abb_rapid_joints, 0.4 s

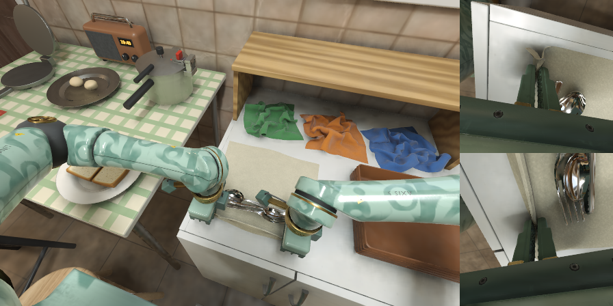R joints 93 21 -114 115 -135 83 -14, 379 -61 13, -1 0 -100, 100 0 -1, 6. L joints 71 40 -90 122 90 -104 26, 382 141 13, 0 0 -100, 100 0 0, 6. Torso joints 220. Base. Head 19 52. Camera 190 24 546, 59 20 -79, 32 -95 0
T_ROB_R: MoveAbsJ [92.8,21.2,-113.6,114.7,-135.2,82.8,-14.4], vmax, fine, tool0;
T_ROB_R: g_MoveTo 6.1;
T_ROB_L: MoveAbsJ [70.8,40.1,-89.5,121.7,90.2,-104.0,25.6], vmax, fine, tool0;
T_ROB_L: g_MoveTo 5.8;
Set_torso [219.6];
Set_base [0.0,0.0,0.0];
Set_head [18.6,51.8];

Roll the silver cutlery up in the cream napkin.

T_ROB_R: MoveAbsJ [93.2,21.5,-112.4,112.8,-130.6,82.9,-18.1], vmax, fine, tool0;
T_ROB_R: g_MoveTo 3.1;
T_ROB_L: MoveAbsJ [72.2,39.5,-89.1,119.9,94.7,-104.5,24.4], vmax, fine, tool0;
T_ROB_L: g_MoveTo 5.5;
